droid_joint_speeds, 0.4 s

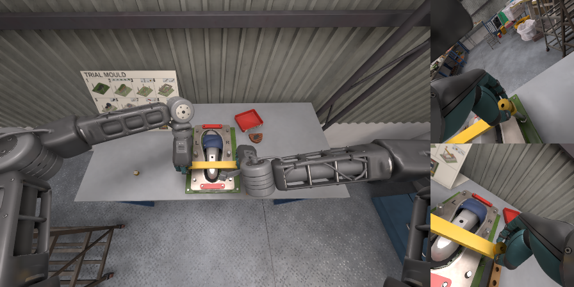R joints 99 41 -112 136 47 -82 108, 411 -95 133, -1 1 -100, 99 -11 -1, 22, tips 15 28 124, 24 64 126, 5 65 125, -10 43 56. L joints 90 33 -101 96 122 -96 -118, 409 121 135, 0 0 -100, 100 0 0, 22, tips 16 -28 124, 24 -64 125, 5 -65 126, -10 -43 55. Torso joints 341. Base. Head 0 63. Camera 223 0 673, 45 0 -89, 0 -100 0

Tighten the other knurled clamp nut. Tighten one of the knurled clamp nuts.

[-0.11, -0.39, 0.16, -0.29, 0.48, -0.68, 1.02, 0.93, -0.005, -0.030, 0.014, 0.002, 0.014, 0.005, 0.000, 0.013, 0.004, 0.000, 0.000, 0.000, 0.18, -0.26, -0.21, 0.05, -0.23, -0.28, -0.87, 0.93, 0.000, 0.028, 0.012, 0.003, -0.013, 0.004, -0.001, -0.015, 0.005, 0.000, 0.000, 0.000, -0.004, 0.000, 0.000, 0.000, 0.00, 0.00]
